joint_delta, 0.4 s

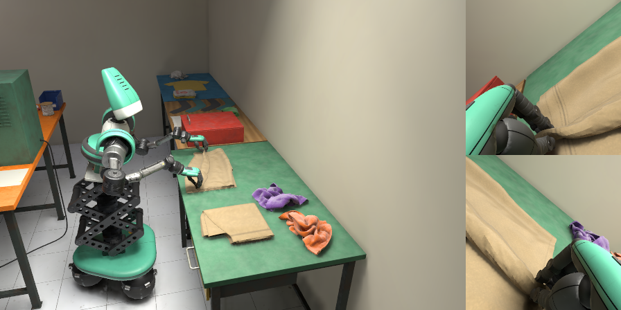R joints -38 83 40 140 30 -51 65, 492 -286 832, 30 1 -95, 95 0 30, 0, tips 18 38 125, 21 52 126, 3 48 126, -12 47 121, -27 49 109. L joints 36 25 -27 120 -1 -73 37, 605 137 832, 42 1 -91, -91 -1 -42, 1, tips 14 -35 125, 21 -50 126, 6 -51 127, -12 -47 122, -27 -49 109. Torso joints 146. Base. Camera 252 -2013 1841, 22 87 -43, 97 -24 1

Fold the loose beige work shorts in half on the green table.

R501499502502507494494500t501524489i499489495m501499497r499508502l498507501 L505499502501512485495499t503475490i499510496m498504496r499492501l498493501 B500500500
